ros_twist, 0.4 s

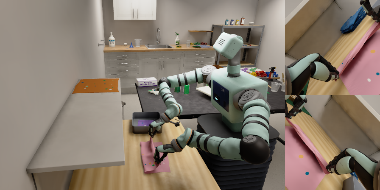R 503 9 843, 25 3 -97, 96 14 25, 0, tips 11 39 104, 18 38 104, 2 40 106. L 507 221 842, 25 -3 -97, -96 14 -25, 0, tips 11 -32 105, 18 -37 104, 5 -39 106. Base. Camera 673 964 1504, -11 -92 -38, -99 11 0

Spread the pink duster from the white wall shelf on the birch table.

right_twist: {linear: {x: -0.079, y: 0.000, z: -0.058}, angular: {x: 0.02, y: -0.16, z: -0.07}}
right_gripper: {position: 0.000}
right_thumb: {thumb_x: 0.000, thumb_y: 0.000, thumb_z: 0.000}
right_index: {index_x: 0.000, index_y: 0.000, index_z: 0.000}
right_middle: {middle_x: 0.000, middle_y: 0.000, middle_z: 0.000}
left_twist: {linear: {x: -0.075, y: 0.002, z: -0.057}, angular: {x: -0.03, y: -0.15, z: 0.07}}
left_gripper: {position: 0.000}
left_thumb: {thumb_x: 0.000, thumb_y: 0.000, thumb_z: 0.000}
left_index: {index_x: 0.000, index_y: 0.000, index_z: 0.000}
left_middle: {middle_x: 0.000, middle_y: 0.000, middle_z: 0.000}
cmd_vel: {linear: {x: 0.000, y: 0.000}, angular: {z: 0.000}}
